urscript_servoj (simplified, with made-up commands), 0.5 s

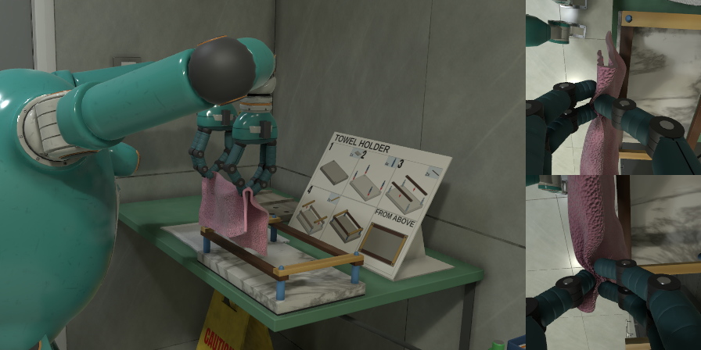R joints 104 85 -78 124 110 -88 56, 356 -253 231, 0 0 -100, 100 7 0, 0, tips 0 -24 144, 12 -8 143, -12 -7 143. L joints 105 21 -63 93 100 -100 -80, 345 -91 233, -2 0 -100, 100 9 -2, 0, tips 0 -8 141, 12 -21 146, -12 -21 146. Torso joints 484. Base. Camera -164 -1327 507, 44 87 -21, 90 -44 3
right: servoj([1.8097, 1.4908, -1.3690, 2.1612, 1.9266, -1.5348, 0.9791])
right: rq_move(255)
right: set_thumb([0.000, -0.024, 0.144])
right: set_index([0.012, -0.008, 0.143])
right: set_middle([-0.012, -0.007, 0.143])
left: servoj([1.8409, 0.3733, -1.0999, 1.6222, 1.7427, -1.7383, -1.3891])
left: rq_move(255)
left: set_thumb([0.000, -0.008, 0.141])
left: set_index([0.012, -0.021, 0.146])
left: set_middle([-0.012, -0.021, 0.146])
set_torso([0.484])
set_base([0.000, 0.000, 0.0000])

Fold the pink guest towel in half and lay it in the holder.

right: set_thumb([0.000, -0.009, 0.138])
right: set_index([0.012, -0.016, 0.138])
right: set_middle([-0.012, -0.016, 0.138])
left: set_thumb([0.000, -0.019, 0.133])
left: set_index([0.012, -0.005, 0.141])
left: set_middle([-0.012, -0.008, 0.142])
set_base([0.000, 0.000, -0.0002])
